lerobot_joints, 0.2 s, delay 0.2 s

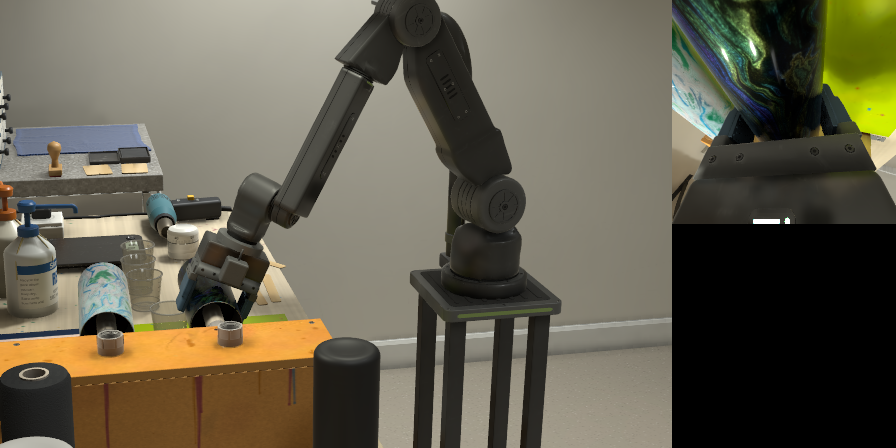R joints -12 23 127 -42 8 -36, 437 41 917, 41 -1 -91, -91 2 -41, 74. Camera 620 1566 1502, -23 -93 -28, -97 23 1
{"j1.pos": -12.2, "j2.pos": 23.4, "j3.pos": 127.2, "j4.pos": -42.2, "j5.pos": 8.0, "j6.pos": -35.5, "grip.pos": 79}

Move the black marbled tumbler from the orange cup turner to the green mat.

{"j1.pos": -3.3, "j2.pos": 23.4, "j3.pos": 123.8, "j4.pos": -13.2, "j5.pos": 9.1, "j6.pos": -72.7, "grip.pos": 69}
